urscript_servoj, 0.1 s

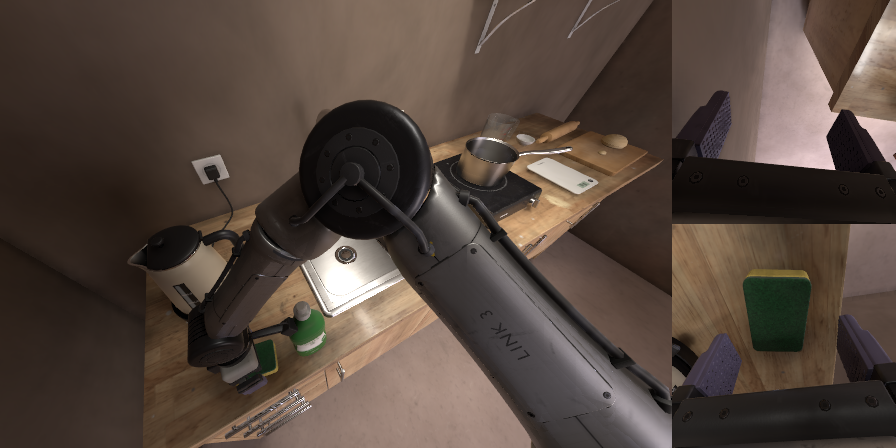R joints 121 -10 -136 103 122 -39 173, 413 68 988, 0 0 -100, -100 -3 0, 94. L joints 125 -10 124 99 56 63 111, 485 463 1131, 0 0 -100, 0 -100 0, 94. Torso joints 376. Base. Camera 230 -37 1524, 59 -32 -74, -47 -88 0
servoj([2.1110, -0.1802, -2.3699, 1.7986, 2.1364, -0.6842, 3.0133]) # right
rq_move(0) # right
servoj([2.1851, -0.1803, 2.1612, 1.7203, 0.9691, 1.1045, 1.9346]) # left
rq_move(0) # left
set_torso([0.376])
set_base([0.000, 0.000, 0.0000])

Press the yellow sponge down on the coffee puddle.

servoj([2.0710, -0.2247, -2.4295, 1.7755, 2.1295, -0.6223, 3.0165]) # right
rq_move(27) # right
servoj([2.1844, -0.1802, 2.1620, 1.7207, 0.9699, 1.1034, 1.9343]) # left
